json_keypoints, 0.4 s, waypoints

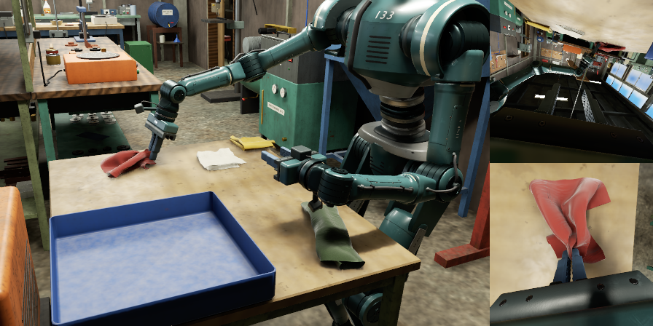R 621 -338 25, 37 0 -93, 27 -96 11, 6. L 412 84 149, 14 -99 0, 99 14 -1, 44. Base. Camera 873 958 518, -37 -85 -37, -92 40 2
{"right": {"points": [577.4, -337.7, 136.6, 617.9, -325.6, 23.6, 624.8, -350.3, 26.3]}, "left": {"points": [395.2, 202.8, 148.9, 444.0, 88.6, 148.9, 380.8, 79.4, 149.3]}, "base": [0.0, 0.0, 0.000]}

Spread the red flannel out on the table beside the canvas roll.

{"right": {"points": [579.0, -337.1, 134.3, 619.5, -325.4, 21.2, 626.2, -349.6, 23.9]}, "left": {"points": [395.4, 202.8, 148.8, 444.2, 88.6, 148.8, 381.0, 79.4, 149.2]}, "base": [0.2, 0.0, 0.000]}
